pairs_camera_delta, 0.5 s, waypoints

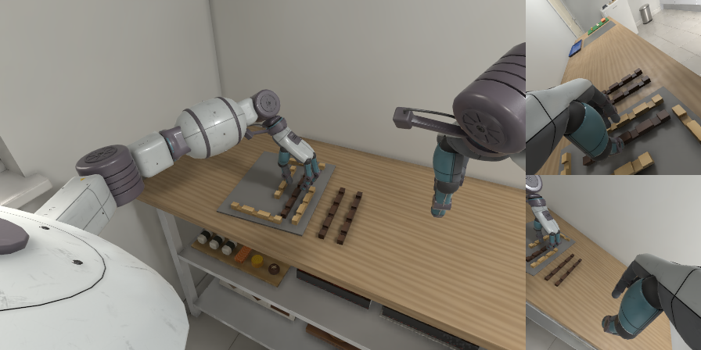R 293 33 556, 6 80 60, 43 -56 71, 23, tips 21 28 153, 22 88 155, 9 54 92. L 105 18 1039, 5 80 60, -90 -22 37, 29, tips 21 -34 153, 34 -83 155, 9 -82 154. Base. Camera 710, -6 -80 -60

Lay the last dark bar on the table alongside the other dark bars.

R: position x=+1 y=+0 z=+0 grip=+1 thumb thumb_x=+0 thumb_y=+0 thumb_z=+0 index index_x=+0 index_y=+0 index_z=-1 middle middle_x=+0 middle_y=+1 middle_z=+1 | L: position x=-5 y=+3 z=+9 rotation rx=+0.3 ry=-0.5 rz=+0.2 thumb thumb_x=+0 thumb_y=+0 thumb_z=+0 index index_x=+0 index_y=+0 index_z=+0 middle middle_x=+0 middle_y=+1 middle_z=+0 | base forward=+0 left=+0 turn_left=+0.0
